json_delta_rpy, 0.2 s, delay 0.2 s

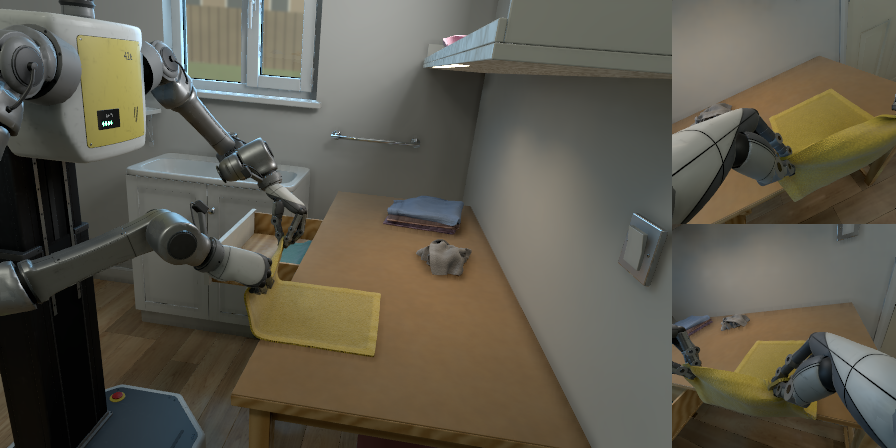R 480 -104 924, -4 72 -70, 100 0 -5, 0, tips 18 46 134, 27 58 136, 4 52 136, -11 46 129. L 487 108 927, -5 -24 -97, -100 0 5, 0, tips 17 -42 135, 26 -54 136, 4 -52 135, -11 -51 132. Base. Camera 729 -947 1363, -10 94 -33, 99 14 8

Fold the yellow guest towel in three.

{"right": {"position": {"x": 7.2, "y": -0.6, "z": -10.2}, "rotation": {"roll": -0.2, "pitch": 3.4, "yaw": 0.0}}, "left": {"position": {"x": 10.2, "y": 0.9, "z": -11.4}, "rotation": {"roll": 0.2, "pitch": 3.7, "yaw": -0.1}}}
